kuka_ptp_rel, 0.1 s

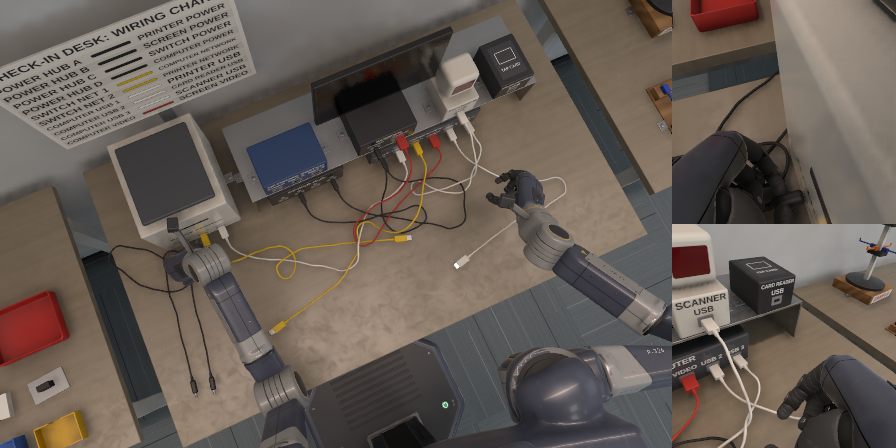R joints 101 86 -112 120 31 -49 112, 421 -410 889, 39 25 -88, 54 -84 0, 13, tips 15 27 124, 15 67 125, 7 43 74, -10 40 66, -21 39 59. L joints -6 32 10 72 -27 -82 101, 607 272 775, 44 -24 -86, 6 -95 29, 0, tips 16 -37 106, 19 -59 109, 7 -45 62, -10 -43 56, -22 -41 51. Torso joints 538. Base. Camera 302 36 1996, 17 -8 -98, -42 -91 0

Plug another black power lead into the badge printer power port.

R: GRIP(13.2)
L: GRIP(3.7)
L: SET_thumb({thumb_x 0.2, thumb_y 1.8, thumb_z 0.2})
L: SET_index({index_x -0.3, index_y -1.5, index_z 0.0})
